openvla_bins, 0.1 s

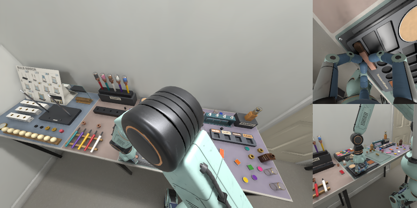R -152 325 640, 0 66 75, 95 -24 21, 14, tips 0 -15 131, 16 9 133, -10 2 132. Base. Camera 713, 0 -66 -75

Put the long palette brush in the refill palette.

128 128 128 128 128 128 45 128 124 128 132 130 129 122 131 129 128 128 128
